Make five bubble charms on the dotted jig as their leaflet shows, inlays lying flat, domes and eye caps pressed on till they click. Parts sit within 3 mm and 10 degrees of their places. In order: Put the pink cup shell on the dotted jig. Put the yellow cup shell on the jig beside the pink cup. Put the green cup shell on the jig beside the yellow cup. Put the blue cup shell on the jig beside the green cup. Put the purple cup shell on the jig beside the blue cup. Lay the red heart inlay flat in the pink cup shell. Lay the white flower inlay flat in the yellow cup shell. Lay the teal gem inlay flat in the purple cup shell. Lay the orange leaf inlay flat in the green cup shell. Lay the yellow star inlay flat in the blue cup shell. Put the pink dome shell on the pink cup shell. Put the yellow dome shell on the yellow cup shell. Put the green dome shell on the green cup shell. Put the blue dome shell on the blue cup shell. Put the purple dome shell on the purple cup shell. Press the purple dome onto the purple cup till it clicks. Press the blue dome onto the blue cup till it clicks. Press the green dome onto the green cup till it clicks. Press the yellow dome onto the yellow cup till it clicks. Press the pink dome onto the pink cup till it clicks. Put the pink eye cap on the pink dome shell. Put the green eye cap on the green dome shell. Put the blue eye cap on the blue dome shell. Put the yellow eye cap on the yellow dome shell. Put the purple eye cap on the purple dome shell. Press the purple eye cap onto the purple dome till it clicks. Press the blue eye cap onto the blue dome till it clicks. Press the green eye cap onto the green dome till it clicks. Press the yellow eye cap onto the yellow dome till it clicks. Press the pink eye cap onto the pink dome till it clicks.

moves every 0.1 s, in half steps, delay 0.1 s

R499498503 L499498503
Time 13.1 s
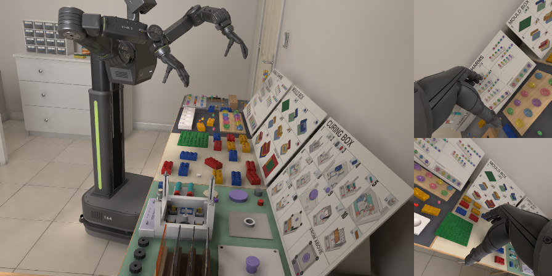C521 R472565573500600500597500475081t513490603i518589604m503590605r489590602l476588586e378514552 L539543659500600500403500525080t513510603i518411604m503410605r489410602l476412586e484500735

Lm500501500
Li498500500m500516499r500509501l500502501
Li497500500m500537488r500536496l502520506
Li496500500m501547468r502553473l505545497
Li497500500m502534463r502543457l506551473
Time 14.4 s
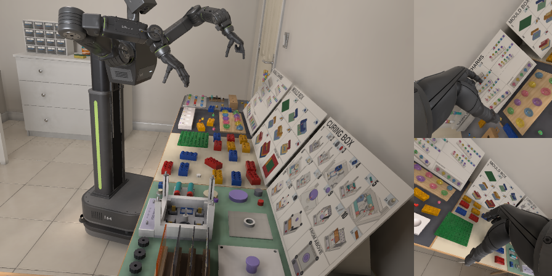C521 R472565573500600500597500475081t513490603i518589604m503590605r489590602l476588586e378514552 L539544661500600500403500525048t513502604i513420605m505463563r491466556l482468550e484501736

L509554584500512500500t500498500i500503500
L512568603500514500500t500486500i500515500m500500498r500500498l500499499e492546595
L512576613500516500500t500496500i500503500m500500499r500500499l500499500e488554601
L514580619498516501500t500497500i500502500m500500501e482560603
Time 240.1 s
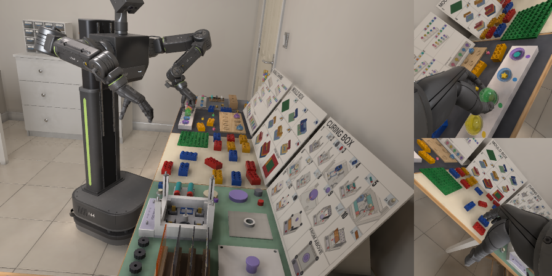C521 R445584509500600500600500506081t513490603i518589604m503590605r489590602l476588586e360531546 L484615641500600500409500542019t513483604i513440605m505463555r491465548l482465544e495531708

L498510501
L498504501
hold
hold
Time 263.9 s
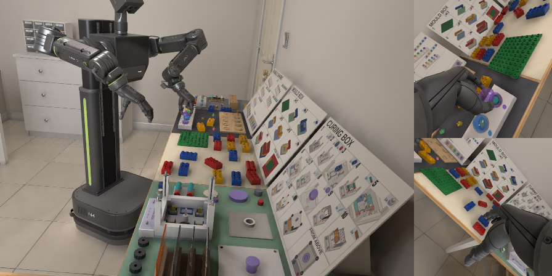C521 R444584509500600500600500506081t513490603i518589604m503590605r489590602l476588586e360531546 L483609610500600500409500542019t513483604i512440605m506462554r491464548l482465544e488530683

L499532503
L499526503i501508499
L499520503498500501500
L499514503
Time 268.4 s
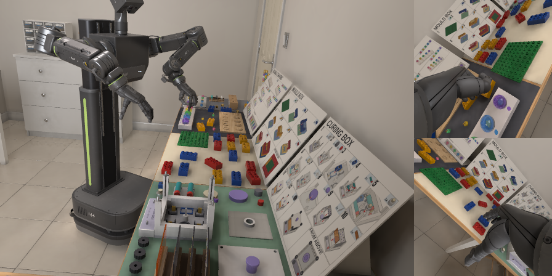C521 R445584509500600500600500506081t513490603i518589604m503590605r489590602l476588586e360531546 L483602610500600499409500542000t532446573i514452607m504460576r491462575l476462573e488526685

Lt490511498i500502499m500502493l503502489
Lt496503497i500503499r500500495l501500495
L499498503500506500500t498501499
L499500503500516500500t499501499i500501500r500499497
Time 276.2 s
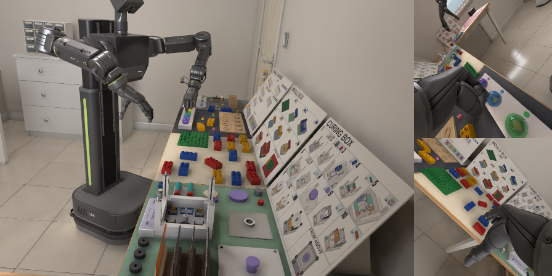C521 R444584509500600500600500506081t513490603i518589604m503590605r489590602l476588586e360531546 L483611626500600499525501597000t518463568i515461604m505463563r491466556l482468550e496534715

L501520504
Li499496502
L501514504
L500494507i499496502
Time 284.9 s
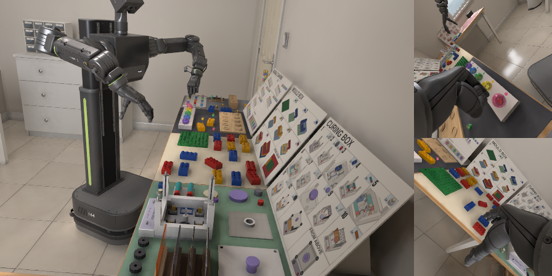C521 R445584509500600500600500506081t513490603i518589604m503590605r489590602l476588586e360531546 L485604673500600500525500597000t518463568i515460604m505463563r491466556l482468550e478542765

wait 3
L498508501e504494495
L498518501
L499526503
L499528503
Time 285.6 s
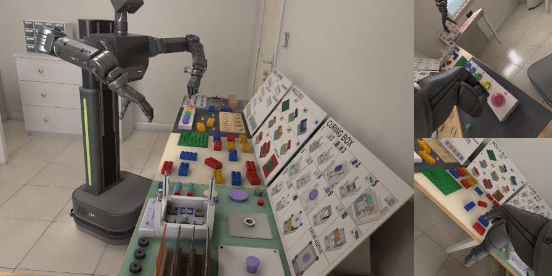C521 R445584509500600500600500506081t513490603i518589604m503590605r489590602l476588586e360531546 L485606673500600500525500597000t518463568i515460604m505463563r491466556l482468550e478542765

L499524503
L499520503
L498518501e503514498
L498516501
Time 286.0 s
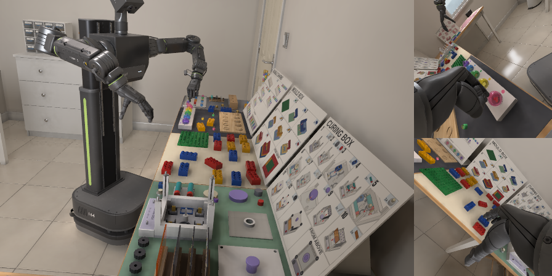C521 R445584509500600500600500506081t513490603i518589604m503590605r489590602l476588586e360531546 L485609673500600500525500597000t518463568i515460604m505463563r491466556l482468550e479543764

L498516501
L499514503i500501500
L499518503
L499520503
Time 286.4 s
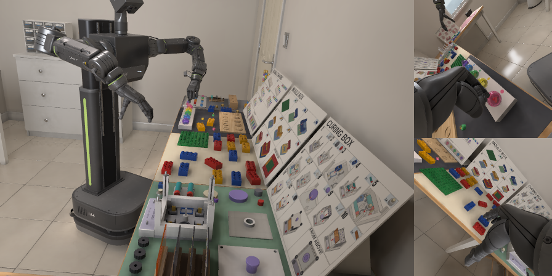C521 R444584509500600500600500506081t513490603i518589604m503590605r489590602l476588586e360531546 L484611672500600500525500597000t518463568i515463603m505463563r491466556l482468550e479544764

Li499496501
L501512504
L502494506i498493502
L502470506i498492503
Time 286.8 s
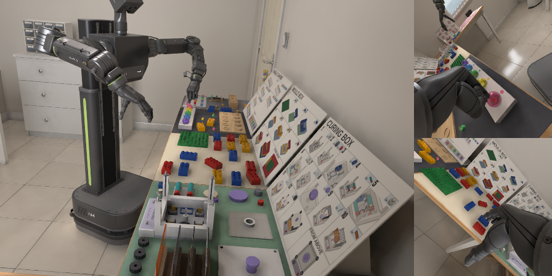C521 R444584509500600500600500506081t513490603i518589604m503590605r489590602l476588586e361531546 L484611672500600500525500597000t518464568i515464603m505463563r491466556l482468550e479544763

L501450504i498492503
L498436504i499496501
L497438502i500501500
L497446502
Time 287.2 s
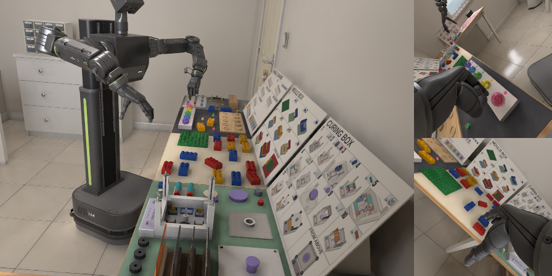C521 R445584509500600500600500506081t513490603i518589604m503590605r489590602l476588586e360531546 L485605673500600500524500597000t518463568i514457605m505463563r491466556l482468550e478543765

L498464501
Li500501500
Li500501500
hold
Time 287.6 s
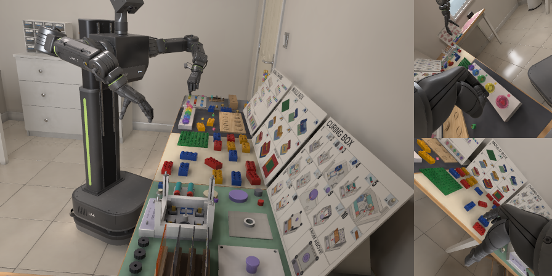C521 R445584509500600500600500506081t513490603i518589604m503590605r489590602l476588586e360531546 L485599673500600500525500597000t518463568i514459605m505463563r491466556l482468550e477542766

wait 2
Lt500499502i500497501
Lt499501514i498486503
Lt497516532i498469503
Lt496536533i499459499
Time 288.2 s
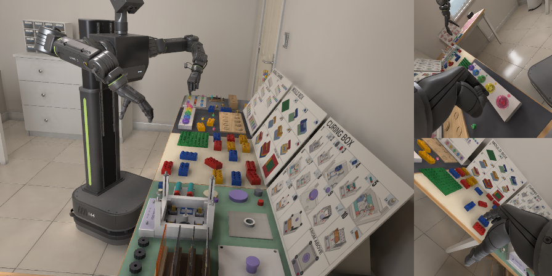C521 R445584509500600500600500506081t513490603i518589604m503590605r489590602l476588586e360531546 L485599673500600500525500597000t517463572i514455606m505463563r491466556l482468550e477542766

Lt496544520i500465496l501500500
Lt498532505
Lt499516498
hold
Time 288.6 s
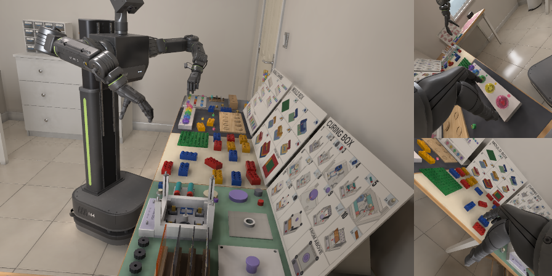C521 R445584509500600500600500506081t513490603i518589604m503590605r489590602l476588586e360531546 L485599673500600500525500597053t513505605i513414605m505463563r491466556l482468550e477542766

Lt500503499
hold
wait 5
L505500490t500494502i500502501
L512500475t500490499i500507500
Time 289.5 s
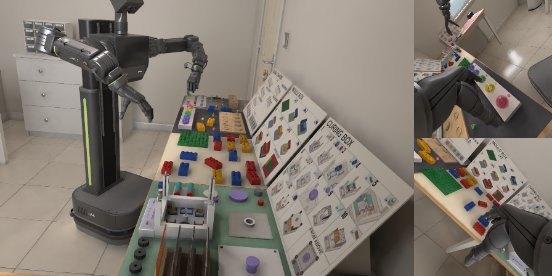C521 R445584509500600500600500506081t513490603i518589604m503590605r489590602l476588586e360531546 L485599673500600500525500597060t513511603i513412604m505463563r491466556l482468550e477542766

L523500451t500486494i500512493
L535502429t500488489i500512489
L546502406t500490488i500510487e563474402
L554504389t501489492i501510493
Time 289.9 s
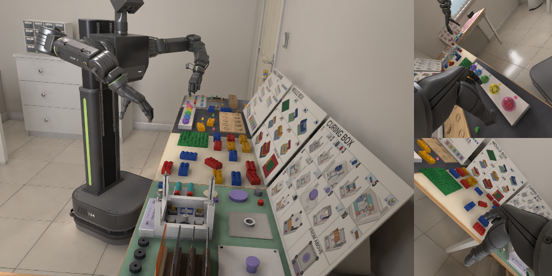C521 R445584509500600500600500506081t513490603i518589604m503590605r489590602l476588586e360531546 L488599665500600501525500597036t513494596i513428597m505463563r491466556l482468550e484540756

L557504379t501488496i501510497
L561504374t501490498i501510499
L560504373t500496500i500505500
L562504371496500498500i500504500e537508366
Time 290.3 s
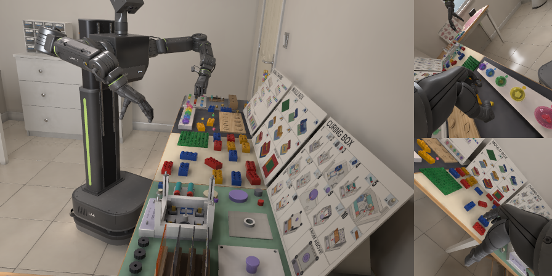C521 R445584509500600500600500506081t513490603i518589604m503590605r489590602l476588586e360531546 L496600650499600501525499597019t514483591i514439592m505463563r491466556l482468550e491538742

L562506371t500501500
L563508373t500499500
L563512373t500500499
L561516377t501497499i501504499m501500498r500500499l500499499
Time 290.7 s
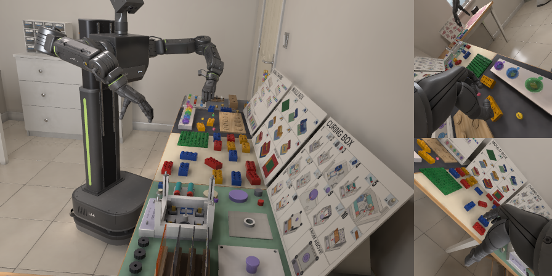C521 R445584509500600500600500506081t513490603i518589604m503590605r489590602l476588586e360531546 L506601630499600501525500597016t514482591i514442592m505463563r491466556l482468550e496540722

L554524389t501498500i500501500m501500500r500501500l500499500
L544530407t500499500i500501500
L530534435t500499500i500498500m500500501e487536411
L518536465i500499500
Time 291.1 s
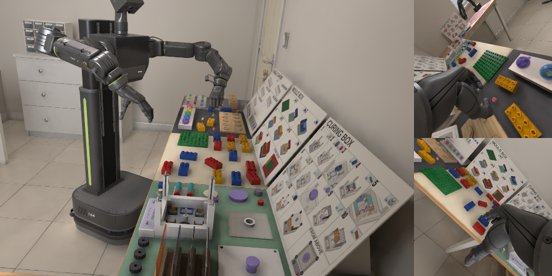C521 R445584509500600500600500506081t513490603i518589604m503590605r489590602l476588586e360531546 L515604612499600500525500597013t514479590i514444591m506464562r491467556l482467550e496547702

L509532485r500499500
L505524497
L502516499
hold
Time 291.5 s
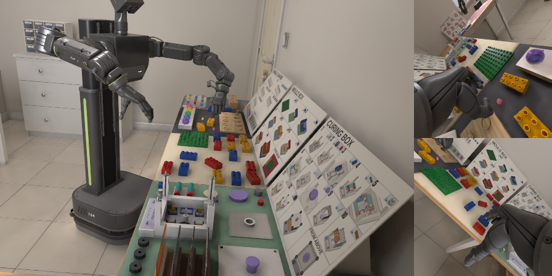C521 R445584509500600500600500506081t513490603i518589604m503590605r489590602l476588586e360531546 L517609607500600500525500597013t514479590i514443591m505464563r492466556l482467550e495550695

Ll500501500
hold
L498498504
hold
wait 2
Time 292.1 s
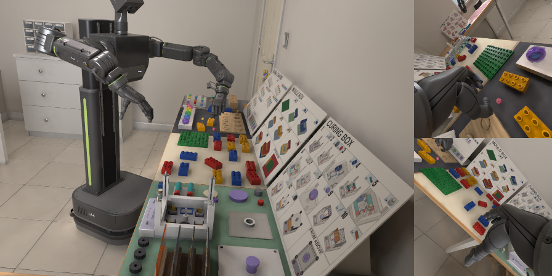C521 R445584509500600500600500506081t513490603i518589604m503590605r489590602l476588586e360531546 L517611607500600500525500597013t514479590i514443591m505464563r492466556l482468550e495551695

hold
L499510506
L501522509501500502500
L501540509
L502550506
L499558503
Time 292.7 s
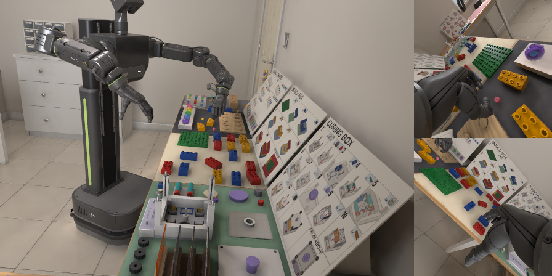C521 R445584509500600500600500506081t513490603i518589604m503590605r489590602l476588586e360531546 L517613608500600500525500597013t514479590i514443591m505464563r492466556l482468550e495553695

L499560503
L497554502
L498546504
L499534503
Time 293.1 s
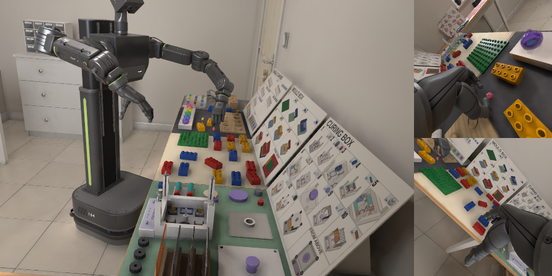C521 R445584509500600500600500506081t513490603i518589604m503590605r489590602l476588586e360531546 L517623608499600500525500597013t514479590i514443591m505464563r492466556l482468550e493560693

L499524503
hold
hold
hold
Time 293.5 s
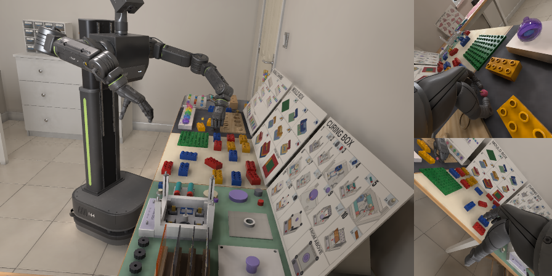C521 R445584509500600500600500506081t513490603i518589604m503590605r489590602l476588586e360531546 L518627608499600500525500597013t514479590i514443591m505464563r492466556l482468550e493562693

hold
L499500503t500495500i500505500
hold
hold
Li500504500
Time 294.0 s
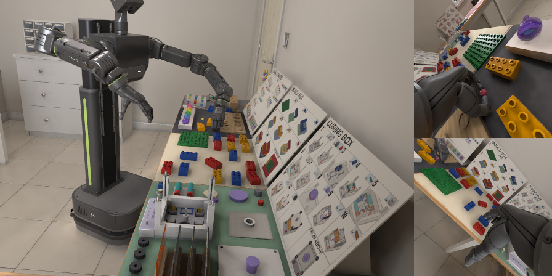C521 R444584509500600500600500506081t513490603i518589604m503590605r489590602l476588586e360531546 L518627608500600500525500597007t514475590i515447591m506464563r492466556l482468550e493562693

Lt500499500i500504500
Lt500498500i500504500
Lt500501500i500500501
Lt500499499i500502499m500500498r500500498l501499498
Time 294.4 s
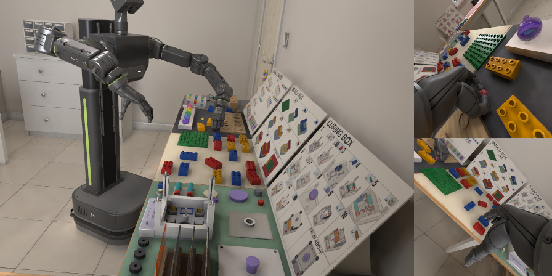C521 R444584509500600500600500506081t513490603i518589604m503590605r489590602l476588586e360531546 L518627608500600500525500597004t514473591i515450591m506464563r492466556l482468550e493562693

Lm500500497
Lt501496499i501503499r500500497l501500498
Lm500500497l500500498
Lr500500498l500500498
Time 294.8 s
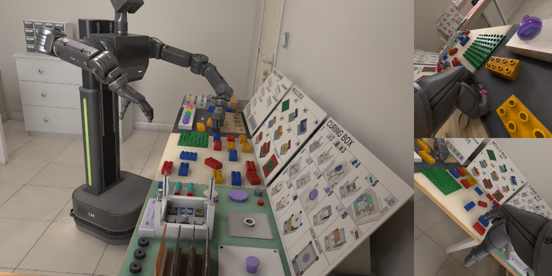C521 R445584509500600500600500506081t513490603i518589604m503590605r489590602l476588586e360531546 L518627608500600500525500597003t514473590i516451591m506463559r492466553l482467548e493562693

Li500503499m500500497r500500498l500500498
Lr500500498l500499498
Lr500499498
L498492504e501490497
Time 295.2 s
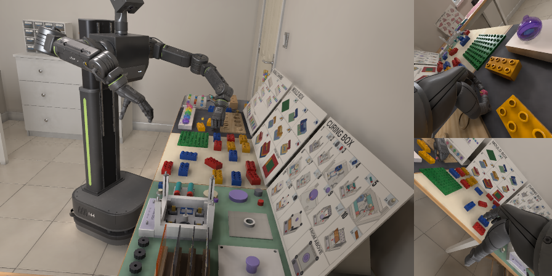C521 R445584509500600500600500506081t513490603i518589604m503590605r489590602l476588586e360531546 L518627608500600500525500597003t514473590i515451591m506463557r492466551l482466546e493562693

L498480504
L498456504
L495428508500504500500
L488406522500506500500
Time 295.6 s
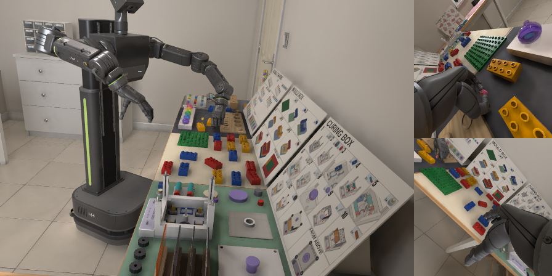C521 R445584509500600500600500506081t513490603i518589604m503590605r489590602l476588586e360531546 L517624608500600500525500597003t514473590i515451591m506463556r492465550l482466545e493560693

L476394547500510500500e518430565
Re504500499 L463400574500512500500e518430591
L450416599500514500500e515438612
L440438617500514500500e509452623
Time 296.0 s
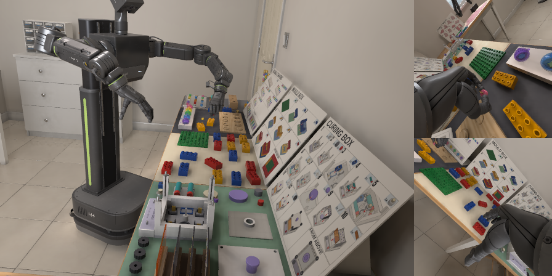C521 R445584509500600500600500506081t513490603i518589604m503590605r489590602l476588586e360531546 L514609614501600500529500596003t514473590i515451591m506463556r492465550l482466545e496550701

L434458626501516502500e498464630
L430474631501514502500e490472631
L430486634501516502500e481484629
L430494634501514502500e474494629
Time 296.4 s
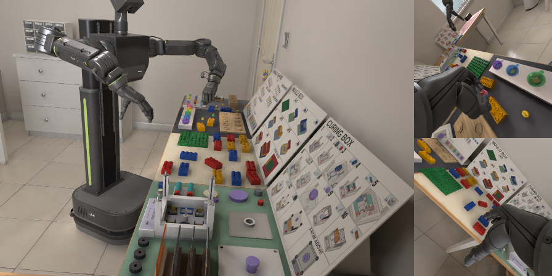C521 R445584509500600500600500506081t513490603i518589604m503590605r489590602l476588586e360531546 L504602635502600500537500593003t514473590i515451591m506463556r492465550l482466545e496542726

L430498634501516504500e466502627
L430502634501514504500e458508623
L430506634502514503500e450510621
L433508627501514502500e444514613
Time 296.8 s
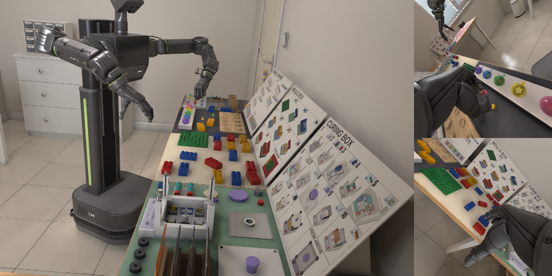C521 R444584509500600500600500506081t513490603i518589604m503590605r489590602l476588586e360531546 L495602653501600499543500590003t514473590i515451591m506463556r492465550l482466545e492542741

L438512617501514502500e442516602
L451520594501512502500
L466526565
L479530537
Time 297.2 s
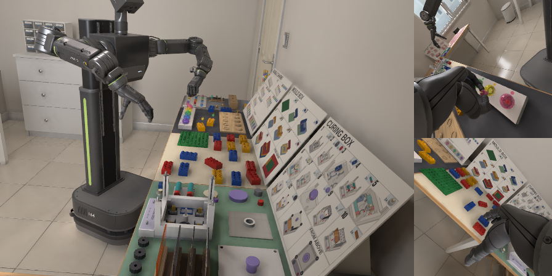C521 R444584509500600500600500506081t513490603i518589604m503590605r489590602l476588586e360531546 L485605670501600499549500587003t514473590i515451591m506463556r492465550l482466545e482545760

L490528518
L495522508
hold
hold
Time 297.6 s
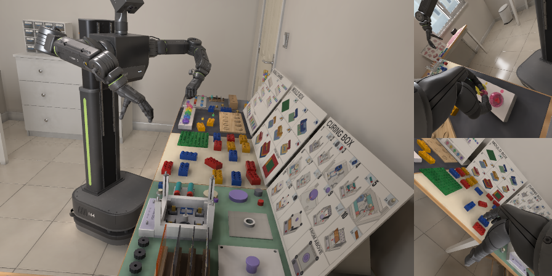C521 R445584509500600500600500506081t513490603i518589604m503590605r489590602l476588586e360531546 L484608672500600500550500587003t514473590i515451591m506463556r492465550l482466545e481546761

hold
hold
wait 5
L499512503500496500500
L501524502500492500500
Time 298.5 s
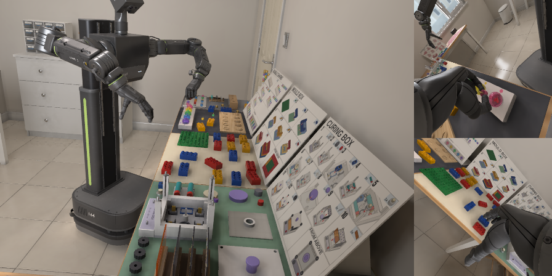C521 R445584509500600500600500506081t513490603i518589604m503590605r489590602l476588586e360531546 L484609672500600500550500587003t514473590i515451591m506463556r492465550l482466545e481546761

L501532502500490500500
L501532502
L498524501
L498518501
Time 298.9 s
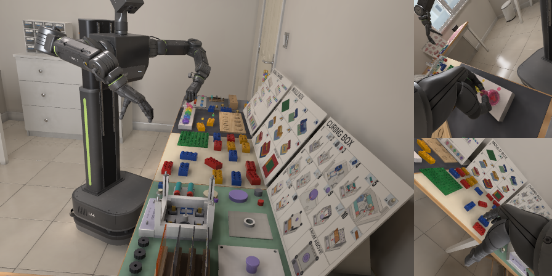C521 R445584509500600500600500506081t513490603i518589604m503590605r489590602l476588586e360531546 L485613672500600500546500589003t514473590i515451591m506463556r492465550l482466545e481548761

hold
L498506501
hold
hold
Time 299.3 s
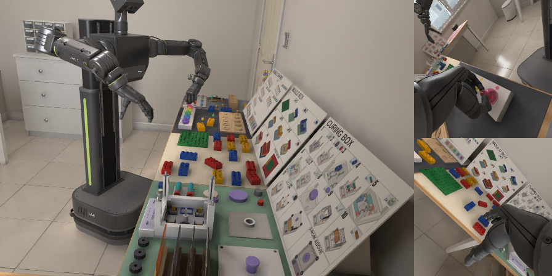C521 R445584509500600500600500506081t513490603i518589604m503590605r489590602l476588586e360531546 L485615672500600500546500589003t514473590i515451591m506463556r492465550l482466545e482548760

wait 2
Lt500498499i500501499
Lt500501500i500501500
Li500499500
Lt500502500i500498500
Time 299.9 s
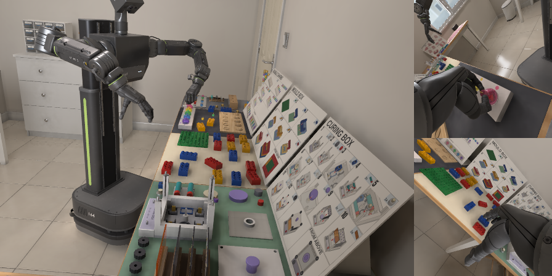C521 R445584509500600500600500506081t513490603i518589604m503590605r489590602l476588586e360531546 L484615672500600500546500589003t514473590i515451591m506463556r492465550l482466545e482548760

Lt500502500i500497500
Lt500503500i500497500
Lt500504500i499494500m500500502r500500502l500500501
Lm500500504r500501504l500501503
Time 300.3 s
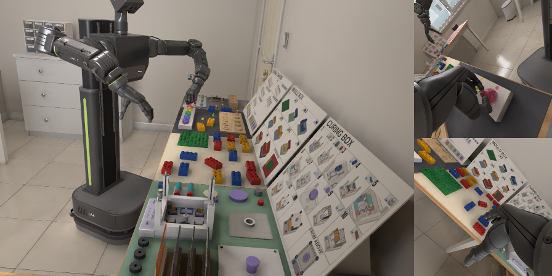C521 R445584509500600500600500506081t513490603i518589604m503590605r489590602l476588586e360531546 L484615672500600500546500589008t514476590i515448591m506463556r492465550l482466545e482548760

Lt500501500m500500504r500501504
Lm500500503l500501503
L499490503m500500502r500500502
L499476503
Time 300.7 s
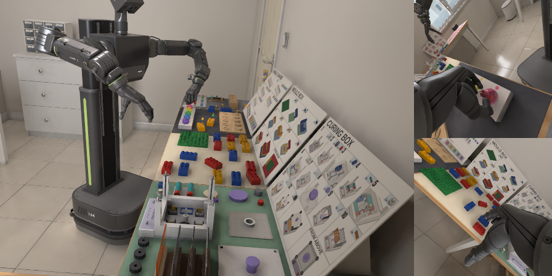C521 R445584509500600500600500506081t513490603i518589604m503590605r489590602l476588586e360531546 L484615672500600500546500589013t514479590i514443591m506464561r492466554l482467548e482548760

L501462502499496498500l501500501
L503450501499488498500
L515446497500476500500
L532448494498464501500e490478511
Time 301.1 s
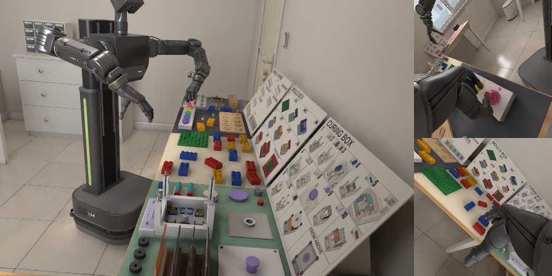C521 R445584509500600500600500506081t513490603i518589604m503590605r489590602l476588586e360531546 L485611672500600500544500590012t514478590i514443591m506464562r492466555l482467550e481547762

L550456489498454501500m500500501
L564468485500450500500
L572478482500448500500
L575486483500448500500
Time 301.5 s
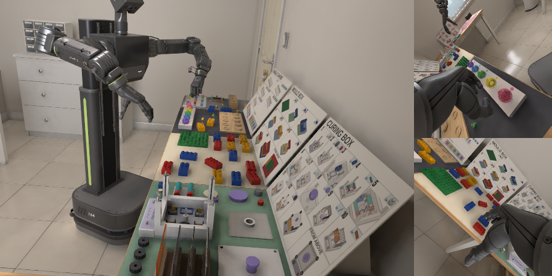C521 R445584509500600500600500506081t513490603i518589604m503590605r489590602l476588586e360531546 L491604671500600500525500597012t514478590i514443591m506464562r492466555l482467550e480544763

L576492481499446498500
L576498481499446498500
L576502481499446498500
L576508481499446498500e519488474
